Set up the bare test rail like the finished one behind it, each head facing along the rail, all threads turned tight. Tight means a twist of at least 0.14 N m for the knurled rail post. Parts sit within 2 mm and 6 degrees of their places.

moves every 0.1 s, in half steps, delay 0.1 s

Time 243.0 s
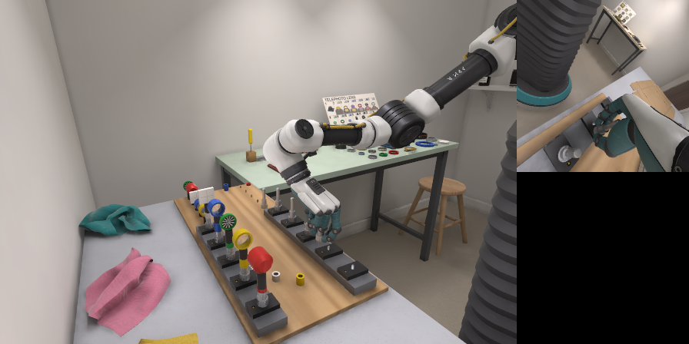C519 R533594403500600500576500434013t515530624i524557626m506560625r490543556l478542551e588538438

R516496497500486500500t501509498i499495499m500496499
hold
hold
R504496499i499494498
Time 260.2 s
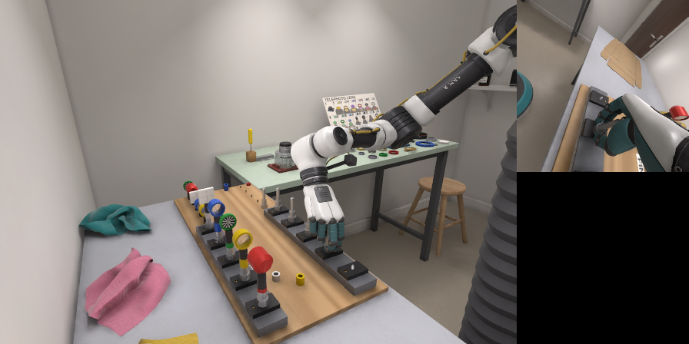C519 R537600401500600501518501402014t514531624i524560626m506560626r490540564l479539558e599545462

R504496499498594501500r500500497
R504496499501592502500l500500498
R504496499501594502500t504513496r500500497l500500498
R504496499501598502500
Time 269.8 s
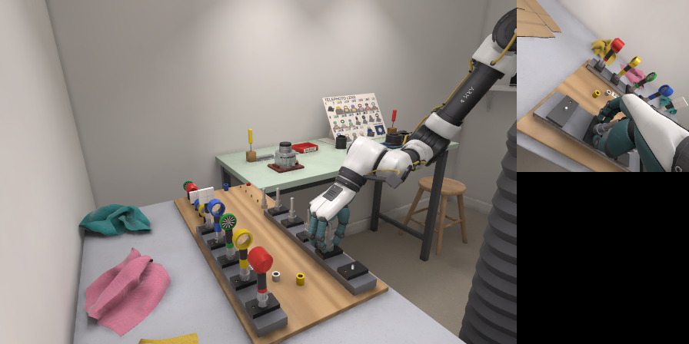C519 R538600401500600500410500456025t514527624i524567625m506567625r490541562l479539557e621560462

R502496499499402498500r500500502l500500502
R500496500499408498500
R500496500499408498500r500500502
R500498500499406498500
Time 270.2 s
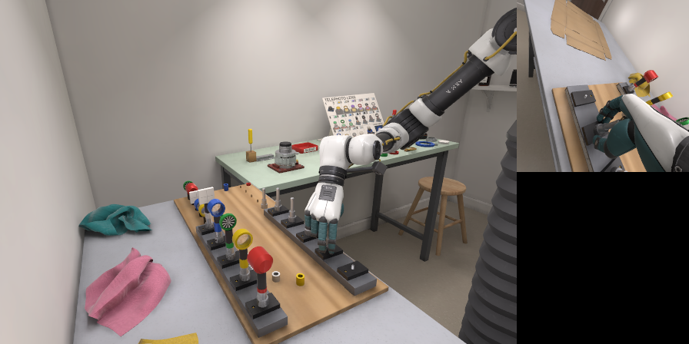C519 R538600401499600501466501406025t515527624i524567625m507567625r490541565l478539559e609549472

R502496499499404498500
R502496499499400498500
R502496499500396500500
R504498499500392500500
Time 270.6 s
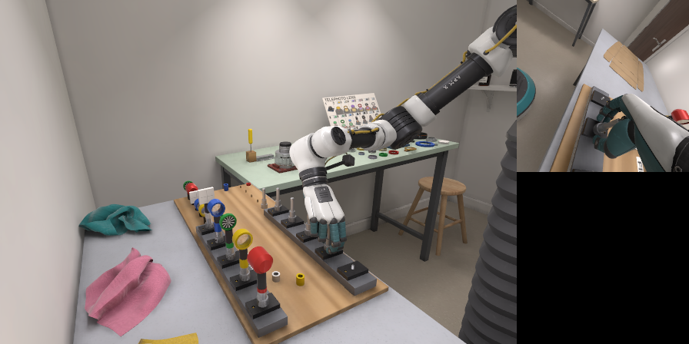C519 R538600401500600500523500403025t515527624i524567625m507567625r490541566l478539559e599545461

R504496499502398499500
R506494498501414497500
R506494500502440499500
R507496502502470499500
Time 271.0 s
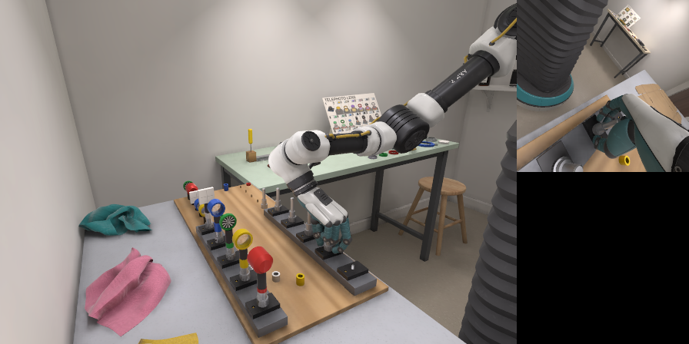C519 R537600401500600499582499443025t515527624i524567625m507567625r490541566l478539559e590541438

R505496502
hold
hold
Rt500504500i499497500m500496500
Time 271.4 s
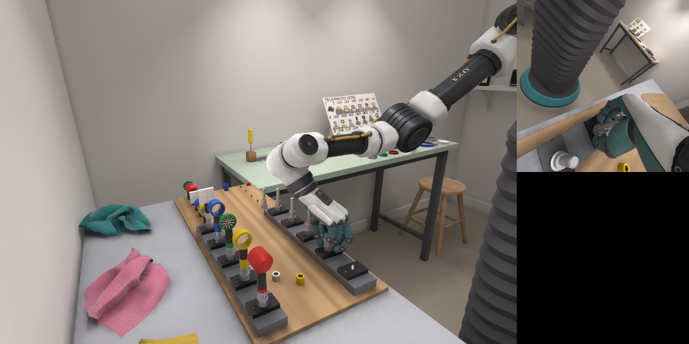C519 R538600401500600499586499449025t515527624i524567625m507567625r490541566l478539559e589539433

R502496499500504500500i499496500
R502494499500506500500m500496500
R503494501500506500500t500499500i500496500m500496500
R504496501501506502500i500496500m500496500
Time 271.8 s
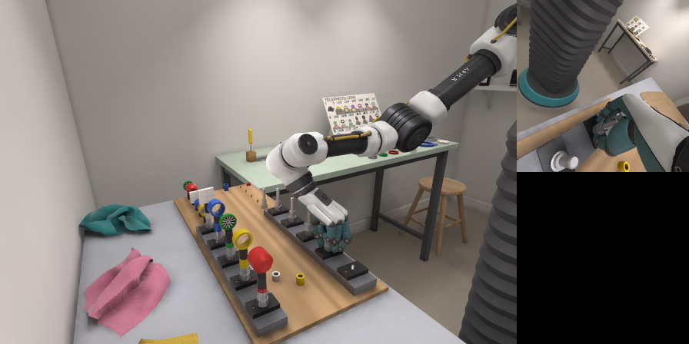C519 R538600401501600500585499447019t515529624i523563625m507563625r490541566l478539559e589539433

R504496501501510502500m500496500
R504496501500522500500i500501500m500496500
R503496501500538500500t501502500i500499500m499500500
R501498504500568500500t501508498i500497499m500498499r500500498l501500499
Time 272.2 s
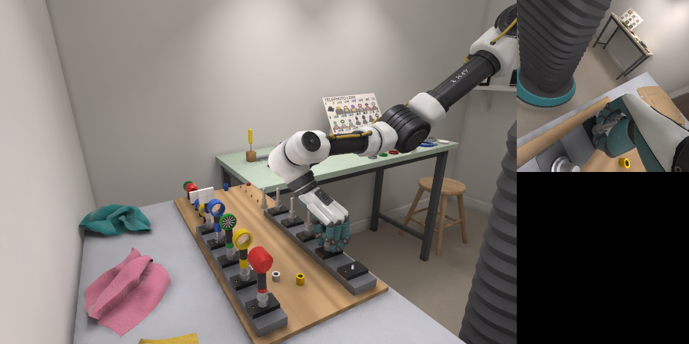C519 R538600400500600500579500438018t515527624i524562625m507559625r490541566l478539559e590541436

R501498504500596500500t501513497i499494499m500496498r500500497l501500497
R503496503500608500500t501514496i499493498m500494497
R504496501498608501500t502511497r500500497
R504496499498602501500r500500497l501500498
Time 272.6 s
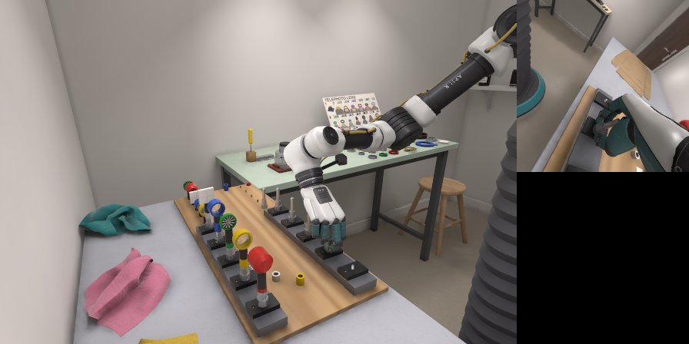C519 R537600401500600501527501404014t513531623i524561625m506560625r490541563l479539557e597545456

R504496499498598501500t504510497m499493497l501500498
R504496499498594501500r500500497l500500498
R504496499501594502500t504511497l500500498
R504496499501594502500
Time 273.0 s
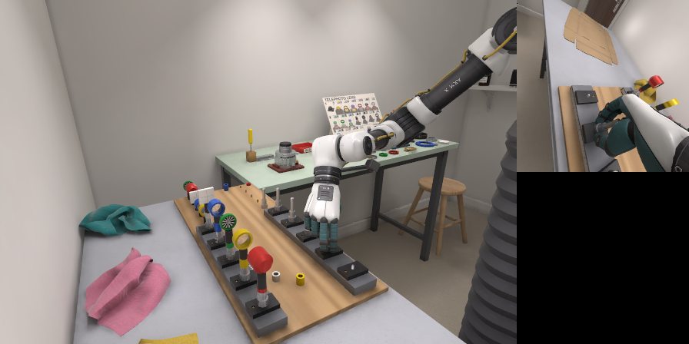C519 R538600401501600500462500407014t514531623i524560625m506560625r490540560l479539554e607547472

R504496499501596502500r500501497l500501498
R504496499501602502500
R504496499501606502500
R501496497501612502500
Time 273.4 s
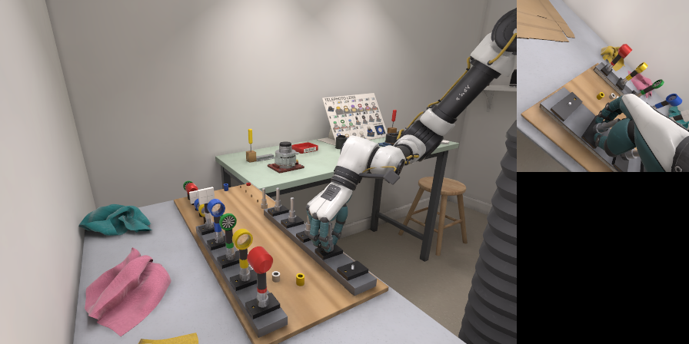C519 R538600401500600500413500451014t514531623i524561625m506560625r490541557l479540552e618557467

R501498497500616500500i498493497r499501499l500501499
R501496497502618499500
R501496497502616499500
R501496497502616499500
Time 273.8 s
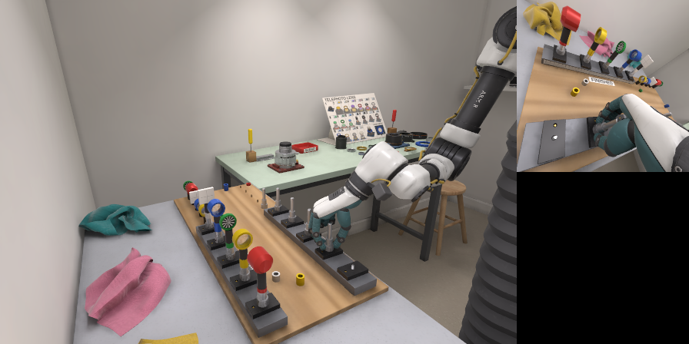C519 R538600401500600499404501527014t514531624i523561625m506559625r490542557l478541551e626565445

R503496497502616499500
R503496497502618499500
R503496497504604499500
R502496499504582499500
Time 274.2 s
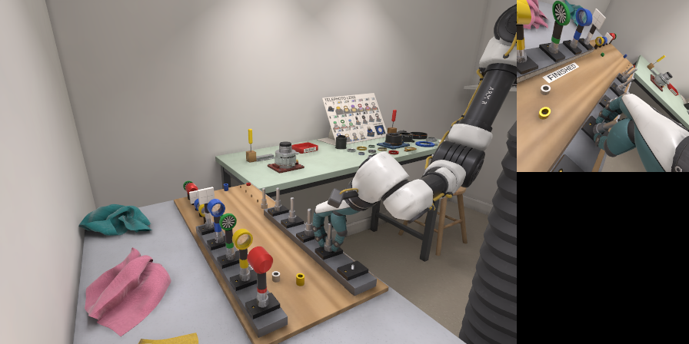C519 R538600401500600499443501582014t514531624i523561625m505559624r490542556l478541551e619561424

R502494499502552499500
R502494499500526500500
hold
hold
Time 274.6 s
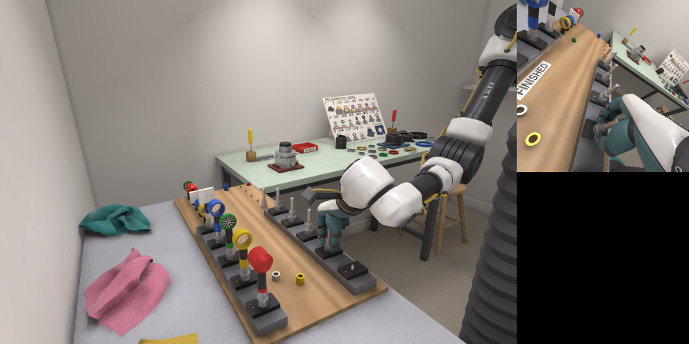C519 R538600401500600500481500598014t514531624i523560625m505559624r490542556l478541551e613556417

R502496499502496499500m500495498r500501499
R502496499500482500500t502505499i500497499m500498499r500501500
R504496499500462500500t500499500i500501500m500501500r500499500
R502496499500428500500t500497500i500502500m500502500r500499500
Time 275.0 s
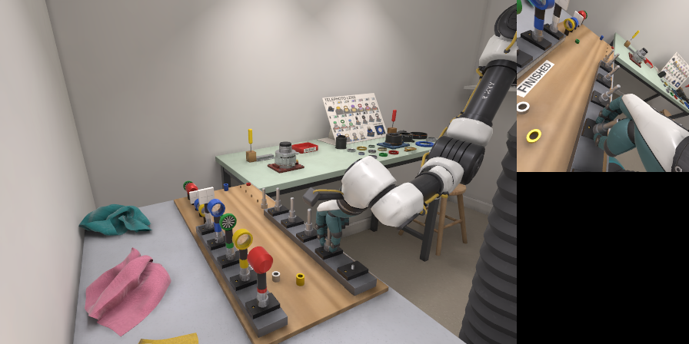C519 R538600401500600500473500596015t515530624i524561625m505559625r490543556l478541551e613556417

R502496499500396500500t499496500i500503500m500504500
R503496501501380502500
R503496501501376502500t500499500i500502500
R503498501500376500500m500503500r500499502l500499501
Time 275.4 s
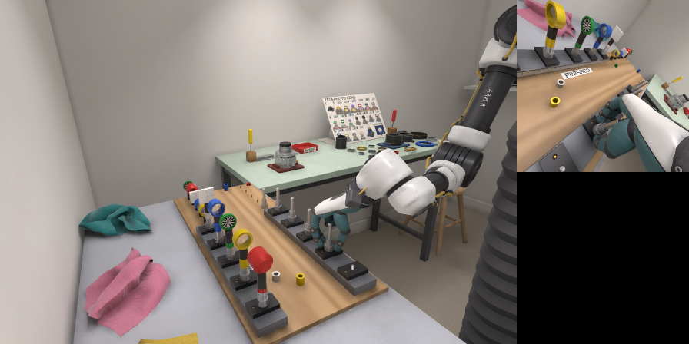C519 R538600401500600500417500556022t514527624i524564625m505563625r490542556l478541551e623563430

R502498499498376501500i500502500m501503500r500499504l501497503
R502498499498380501500m501503500l501498505
R502496499498380501500t501499501r500500506l500499503
R502496499500386500500i500501501m500501501l500500502
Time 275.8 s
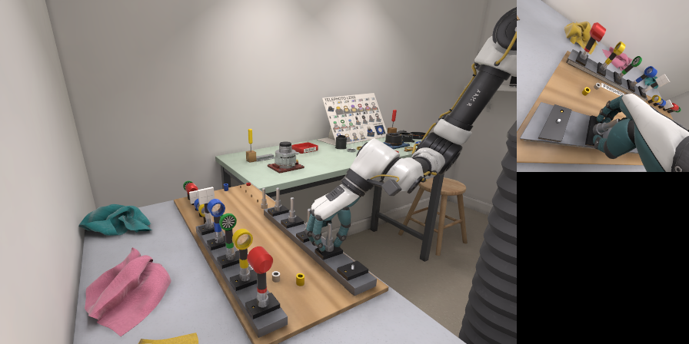C519 R538600401500600500403500476024t514527624i524566625m506566625r490540560l479539555e625563454

R502498499499396498500r500500504l500500502
R501498497499404498500
R500498500499406498500r500500502l501500502
R500496500499408498500l501500502
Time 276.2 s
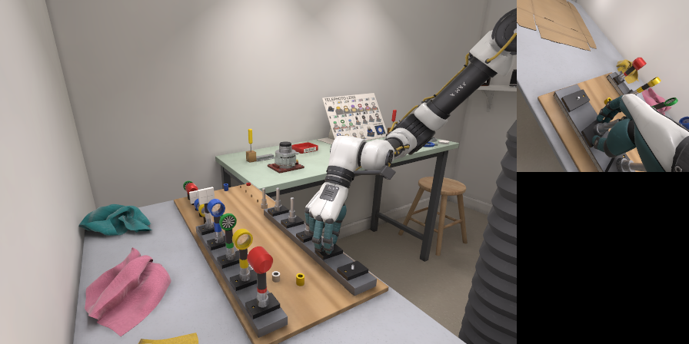C519 R538600401499600501443500418026t515526625i524567626m506567626r490540565l478539557e614553471

R500496500499416498500
R501496497499430498500
R502496499499454498500l500500501
R502496499499478498500
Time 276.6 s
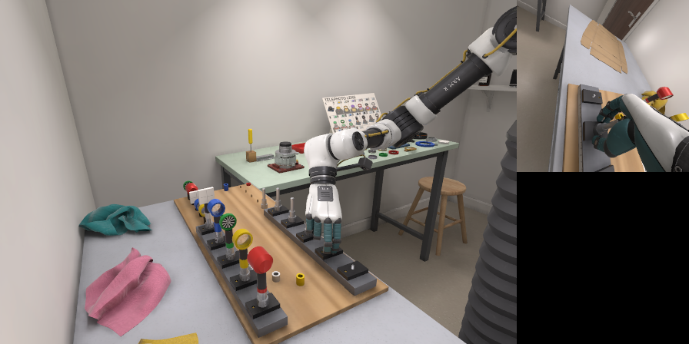C519 R538600401499600500489500401026t515526625i524567626m506567626r490540566l479539559e604546469

hold
hold
hold
hold
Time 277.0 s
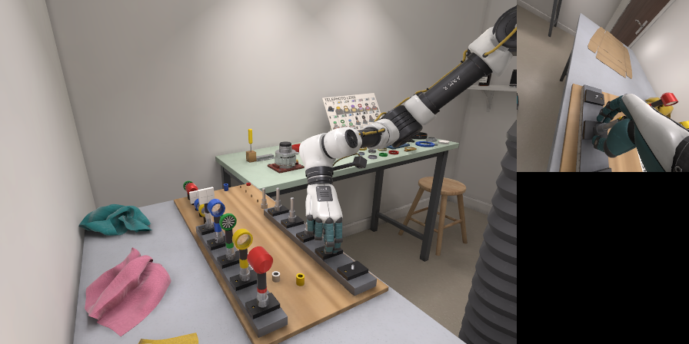C519 R538600401500600500499500400026t515526625i524567626m506567626r490540566l479539559e602546468

Rt500506500i500494500m500494500
hold
Rt500506500i500493500m500494500
Rt500501500i500493500m500494500
Rt500504499i500497499m500498499
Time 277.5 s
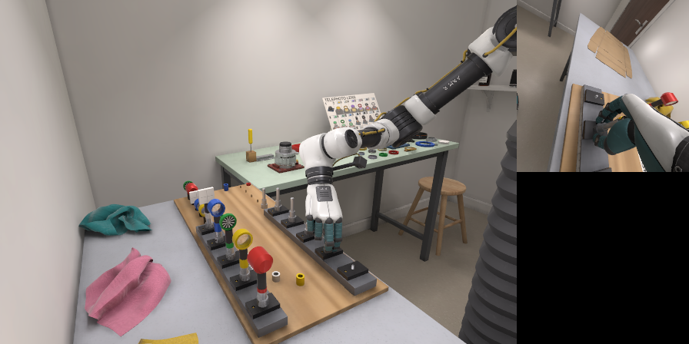C519 R538600401500600500498500400017t515530625i524562626m506562626r490540566l479539559e602546468

R502498499t501516495i498493497m500493497r500500498l500501499
Rt503527490i497489495m499489494r500500497l501500497
Rt503531487i497485494m499486493
Rr500500497l501501497
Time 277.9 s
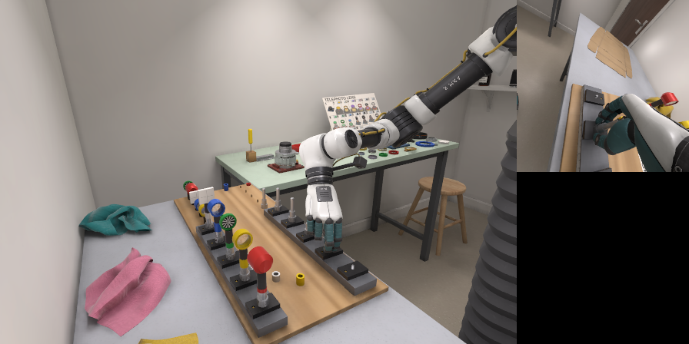C519 R538600401500600500498500400014t515531625i524560626m506560626r490540565l478539559e602546467

Ri498484494r500500497l501501497
hold
Rr500500497l500500498
R503496497500502500500
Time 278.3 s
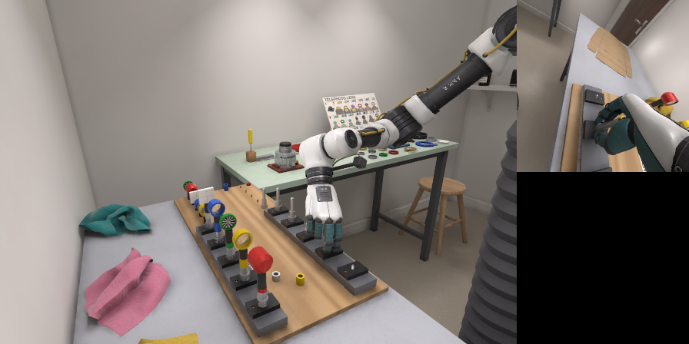C519 R538600401500600500498500400012t515533624i525560625m505560625r490540561l479540555e602546468

R503496497500512500500r500501497l500500498
R501496497500524500500
R501496497500540500500
R501496497501554502500r500501498l500501499
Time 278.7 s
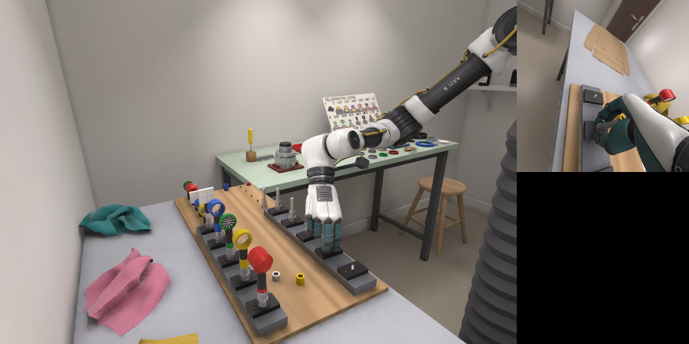C519 R538600401501600500491500400012t514532624i525559625m505560625r490541558l479540553e603546469

R501496497501560502500
R502496499498562501500
R501496497498562501500t505529487r499501499l500501499
R501496497500562500500
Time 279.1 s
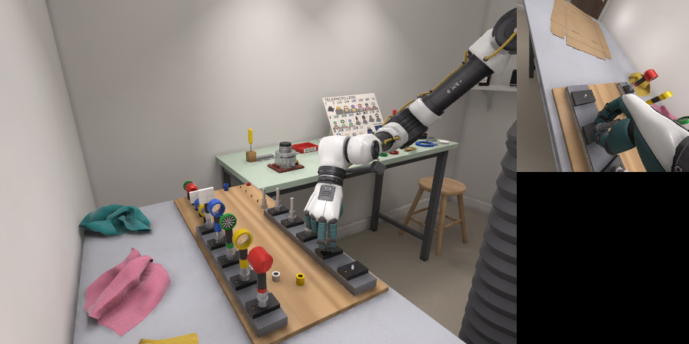C519 R538600401500600500454500411012t514533624i525559625m505560625r490542556l478541552e610549473

R501496497502562499500
R501496497502560499500
R501496497501562502500
R502496499501562502500
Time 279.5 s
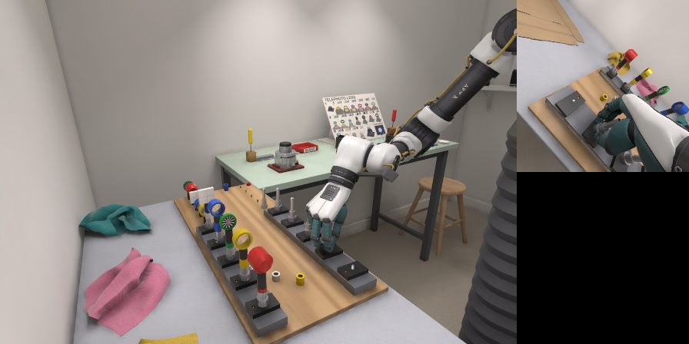C519 R538600401501600500421500438012t514533624i525559625m505560625r490543556l478542551e618556468

R502496499500562500500
R500496500502560499500
R500496500502562499500t506529488m500486493r500501500
R502496499502556499500i495484493
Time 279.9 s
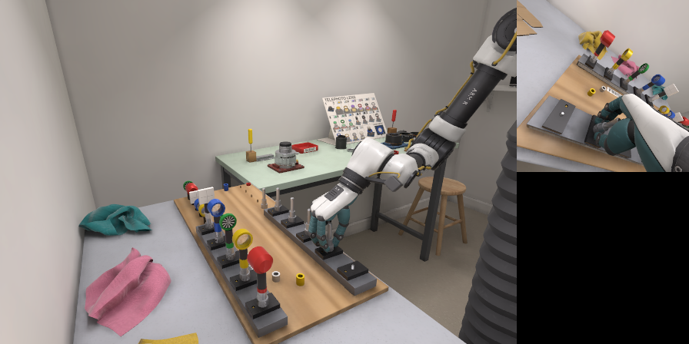C519 R538600401500600499404500471012t514533624i525559625m505560625r490543556l478542551e624562458

R502496499500542500500
R502496499500528500500
R502496499500522500500
R502496499502520499500
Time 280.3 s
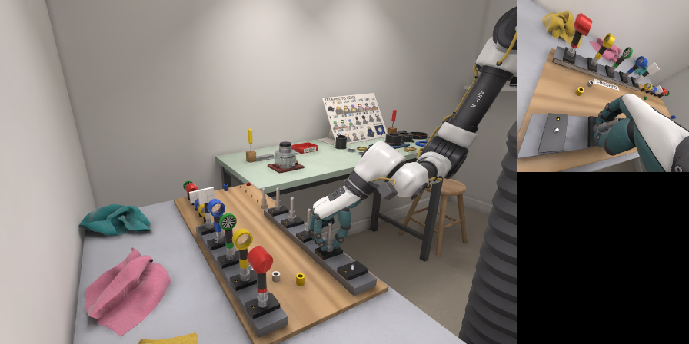C519 R538600401500600499400500507012t515532624i523560626m506560625r490543556l478542551e626565448

R502496499502520499500
R502496499500524500500
R502496499500540500500
R502496499500548500500
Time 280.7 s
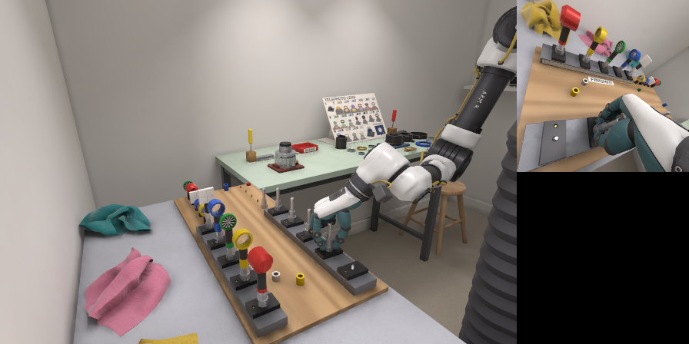C519 R538600401500600500402500521012t515532624i523560626m506560625r490543556l478542551e626565443

R502496499500542500500
R503496501500528500500
R503496501500522500500
R503496501502520499500
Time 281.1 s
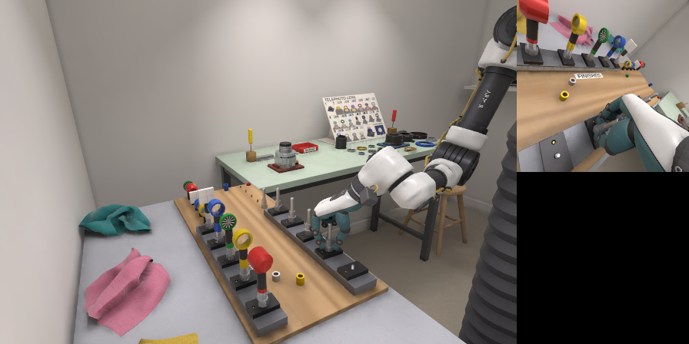C519 R538600401500600500412500547012t514532624i523560625m506560625r490543556l478542551e625565435

R503496501502520499500
R503496501500520500500
R503496501500520500500
R503496501500496500500
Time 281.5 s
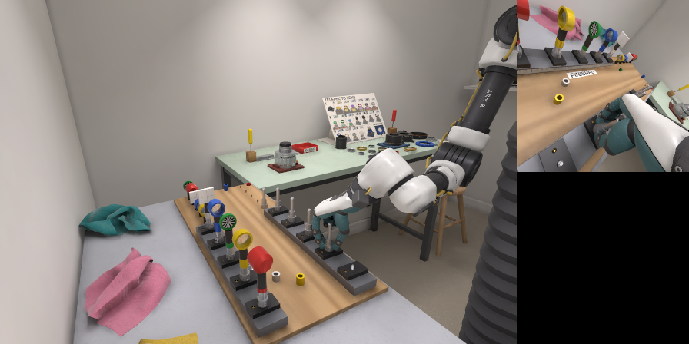C519 R538600401500600500418500557012t514532624i523560625m506560625r490543556l478542551e624564432

hold
R503496501500490500500
hold
hold
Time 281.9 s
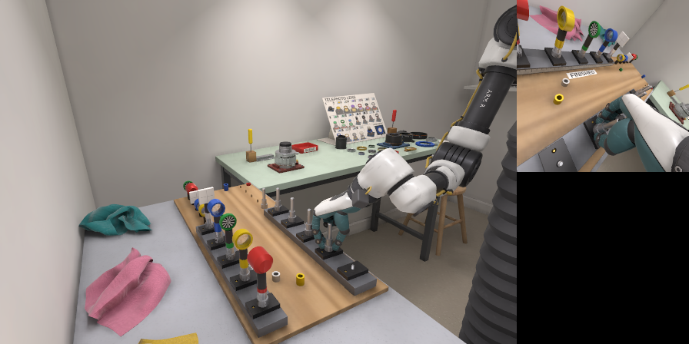C519 R538600401500600500418500557013t514532624i523560625m506560625r490543556l478542551e624564432

R504496501500512500500
R504496501500526500500
R504496501500534500500
R504496501500534500500
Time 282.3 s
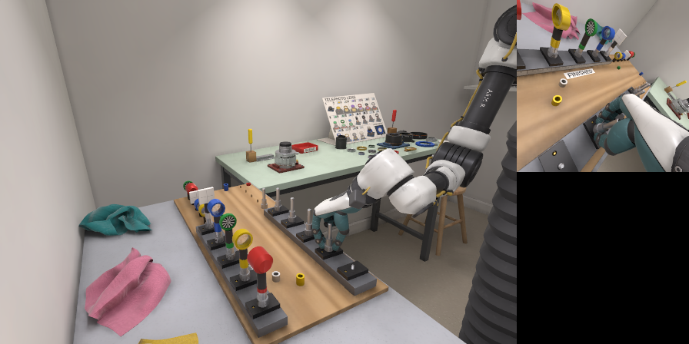C519 R538600401500600500423500563012t514532624i523560625m506560625r490543556l478542551e623564430

R505496502500534500500
R505496502500534500500
R505496502502534499500
R505496502502532499500t509530488i498484494
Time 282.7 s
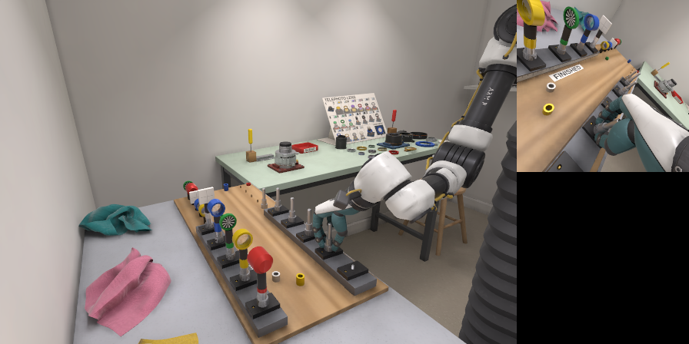C519 R538600401500600500437500577012t513532624i523559625m506560625r490543556l478542551e620562425

R505496502500522500500
hold
hold
Rt511530487
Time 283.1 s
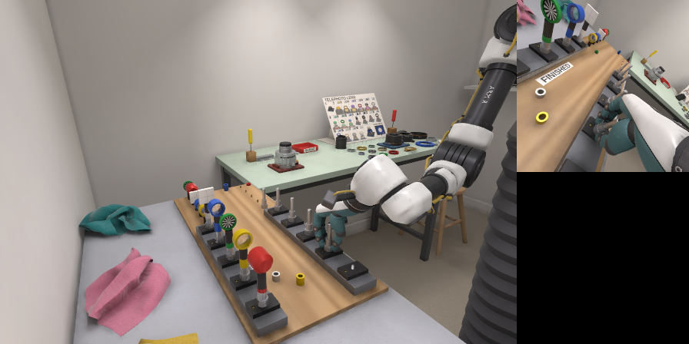C519 R538600401500600500451500587012t512532624i525558625m506560625r490543556l478542551e618560422

hold
R505496502500506500500
R506496504500514500500
R506496504500522500500t511530487i495484493
R506496504502526499500
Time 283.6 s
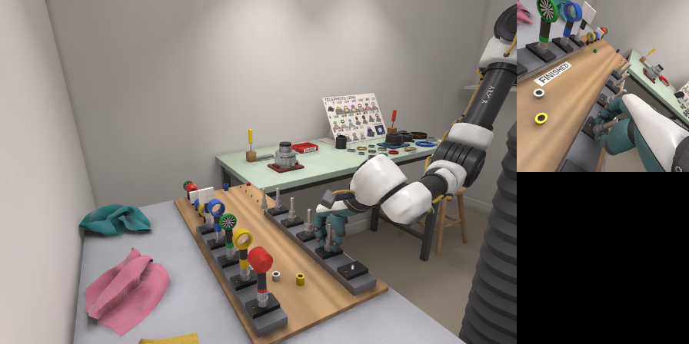C519 R538600401500600500453500588012t513533624i526559625m506560625r490543556l478542551e618560421

R506496504502522499500
hold
Rt513530487
hold
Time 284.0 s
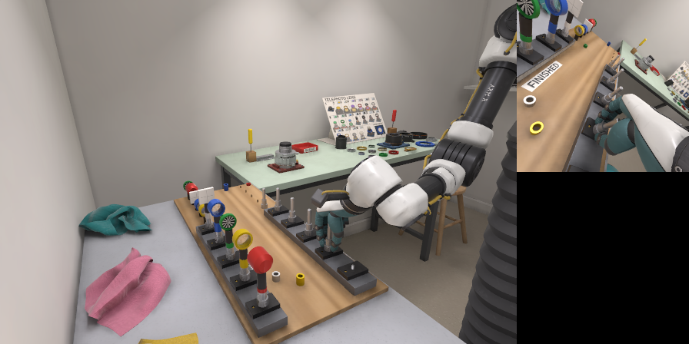C519 R538600401500600500466499594012t512532624i524559625m506560625r490543556l478542551e616558419

hold
R503496501500500500500
hold
hold
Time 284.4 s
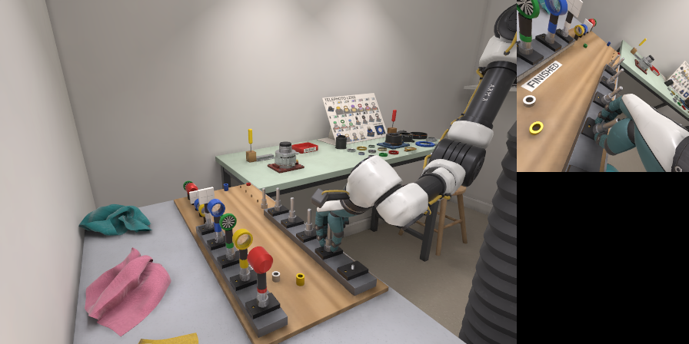C519 R538600401500600500466500594012t513532624i524559625m506559625r490543556l478542551e616558419

hold
R502496499500500500500
Rt514531487i496482493
hold
hold
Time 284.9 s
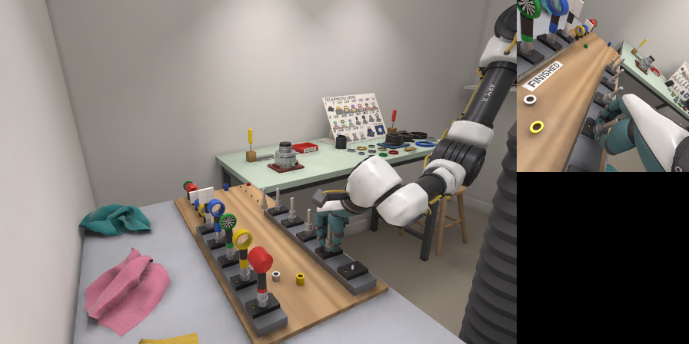C519 R538600401500600500465500594012t513532624i524559626m506559625r490543556l478542551e616558419

R502496499500500500500
hold
Rt508530487i496482492m500487494
hold
Rt506525490i497486494m500490495
R505496502500504500500t502510497i498495498m500496498
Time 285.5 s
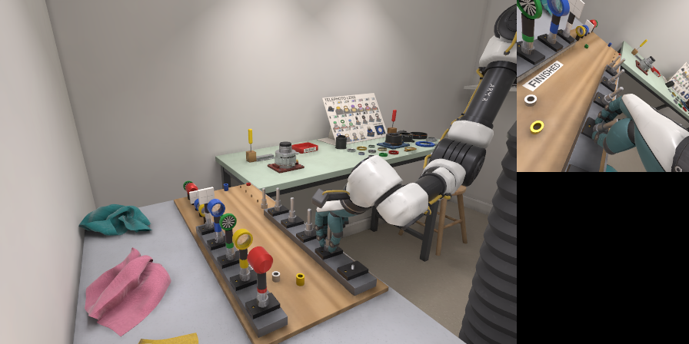C519 R538600401500600500465500594012t518532624i524559626m506559625r490543556l478542551e616558419

R505496502500506500500t500499500i500501500m500501500
R506496504t500497500i500503500m499503500
Rt501496500i500505500m499504500
Rt499494500i500508500m500507500r500500503l500499501
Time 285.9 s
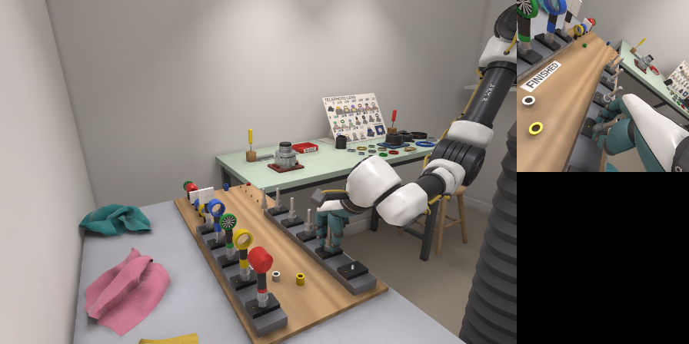C519 R538600401500600500467500594018t518529625i525562626m506562625r490543556l478542551e615558419

Rt498495500i499506500m501505500r500498506l501498505
Rt497498500i499503500r500499504l500498504
Rt498501500r500498506
Ri500499500l501498503
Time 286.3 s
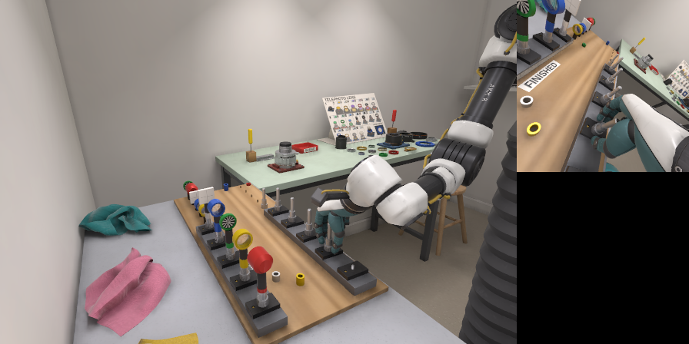C519 R538600401500600500467500594028t516524625i524568626m506567625r490542561l478540554e615558419

Rr500498503
Rr500500502
Rr500500502l500500501
Rl500501501
R502492499500496500500t500490500i500510500m500510500
R504484499500488500500t500484500i500516500m500516500l500501501
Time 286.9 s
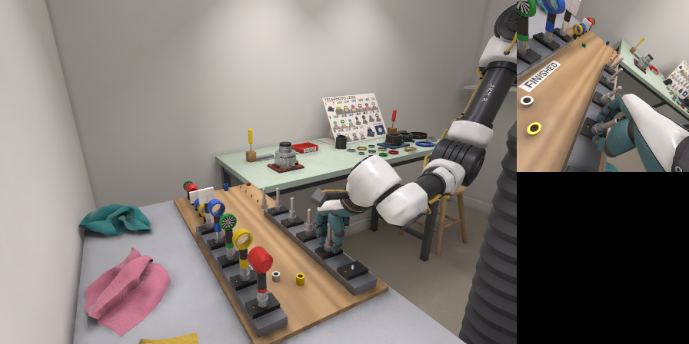C519 R538600401500600500467500594026t515526625i524567626m506567625r490540566l479538558e615558419

R504470499500474500500
R503452501500456500500l500500501
R503436501500440500500
R503428501500432500500
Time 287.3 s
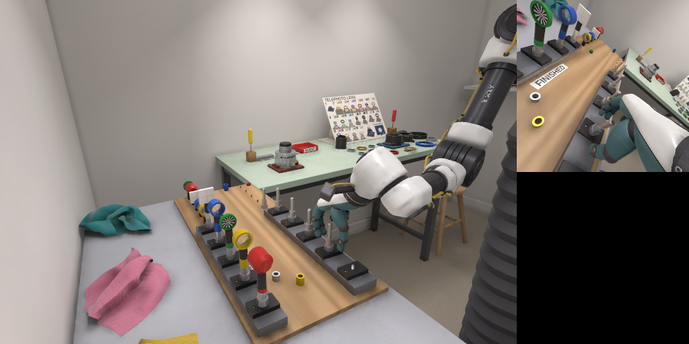C519 R538595401500600500451500587056t515511625i524583626m506583625r490540566l478539559e617560422

R501432504500436500500
R497444510501450502500
R490460525500468500500
R478478546
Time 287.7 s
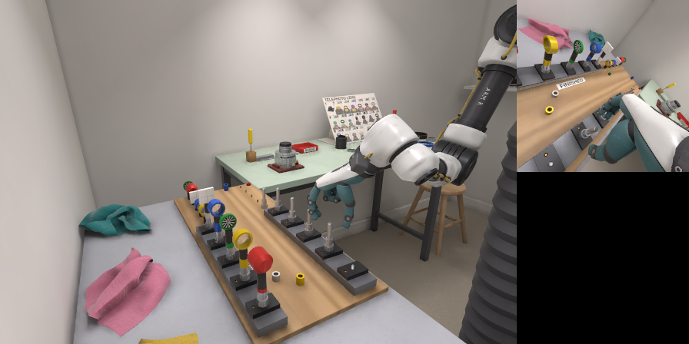C519 R538582402500600500420500560058t515510625i524583626m506583625r490540566l478539559e619562431

R466488567500498500500
R457494589500506500500
R449494603500512500500
R444496613500514500500
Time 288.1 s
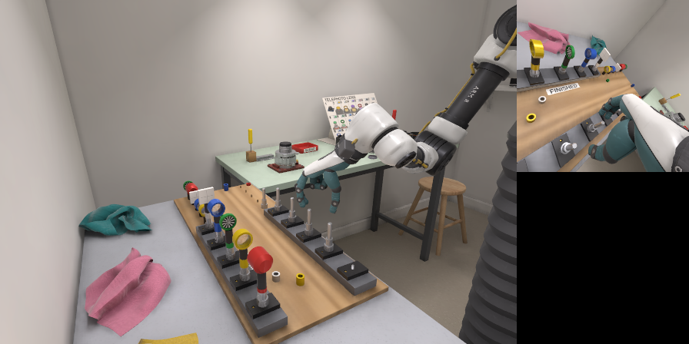C519 R531580415500600500417500556058t515510625i524583626m506583625r490540566l478539559e613559447

R443496615501514502500
R442496618501514502500
R442494618500516500500
R442494618500516500500
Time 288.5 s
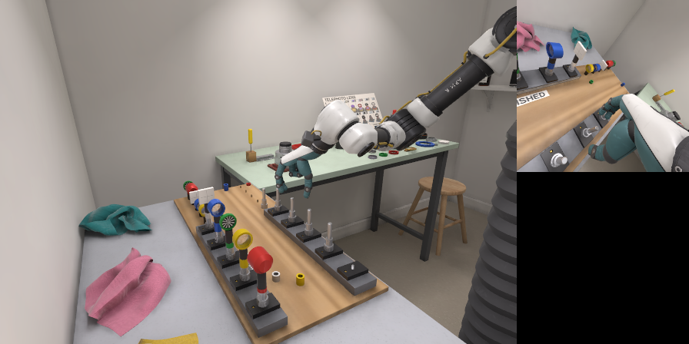C519 R521580435500600500422500562058t515510625i524583626m506583625r490540566l478539559e604546469

R443496615500514500500
R446502610501514502500
R452510598501512502500
R463526577501510502500
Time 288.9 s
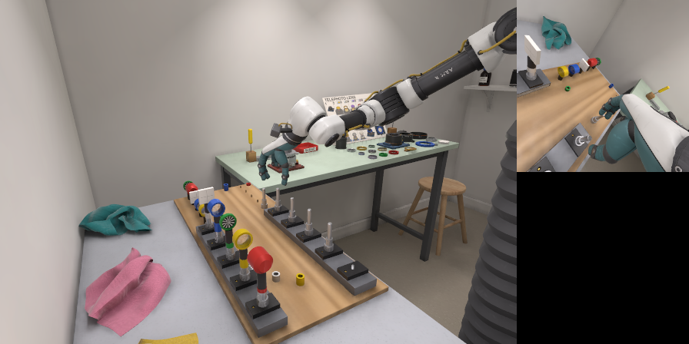C519 R508580461501600500430500571058t515510625i524583626m506583625r490540566l478539559e598532482

R473534556
R486534533500504500500
R493524515
R499512504
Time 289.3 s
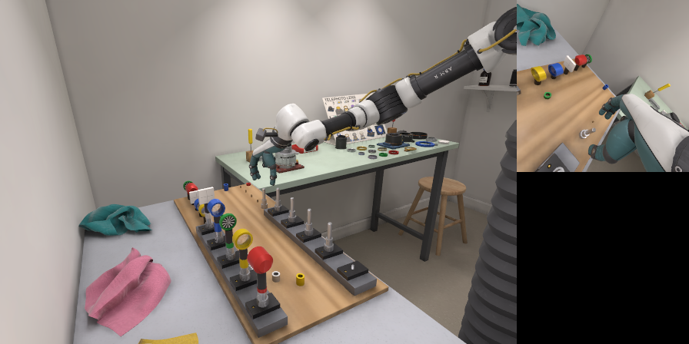C519 R501586473500600500433500574058t515510625i524583626m506583625r490540566l478539559e597532480

R503504501503500501500
hold
R502498499
hold
